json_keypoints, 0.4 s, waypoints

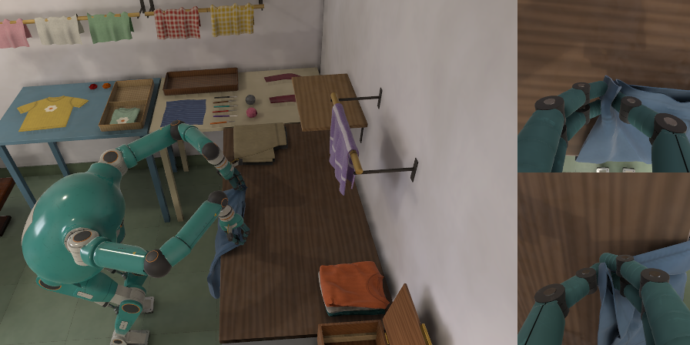R 668 -152 852, 30 0 -95, -95 -1 -30, 0, tips 0 -5 146, 12 4 148, -12 7 148. L 666 148 855, 47 -1 -88, 0 -100 1, 1, tips 0 14 145, 12 -4 146, -12 -4 146. Base. Camera 751 -1233 2170, 0 74 -67, 100 -4 -5
{"right": {"points": [631.8, -151.9, 966.6, 677.2, -151.8, 855.1, 658.1, -152.1, 849.1], "thumb": [0.0, -5.0, 146.1], "index": [11.5, 3.9, 147.6], "middle": [-11.5, 7.4, 147.7]}, "left": {"points": [610.0, 148.9, 961.0, 666.2, 137.8, 855.0, 666.2, 158.7, 854.9], "thumb": [0.0, 13.8, 144.8], "index": [11.5, -4.0, 146.0], "middle": [-11.5, -4.3, 146.4]}, "base": [0.0, 0.0, 0.000]}

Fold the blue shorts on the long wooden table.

{"right": {"points": [655.0, -154.5, 944.7, 696.8, -154.4, 831.8, 677.6, -154.7, 826.4], "thumb": [0.0, 18.2, 132.2], "index": [11.5, -15.8, 137.3], "middle": [-11.5, -12.2, 137.7]}, "left": {"points": [629.1, 151.4, 938.6, 685.4, 140.7, 832.7, 685.4, 160.7, 832.5], "thumb": [0.0, -6.7, 135.0], "index": [11.5, 11.4, 137.8], "middle": [-11.5, 11.8, 137.9]}}
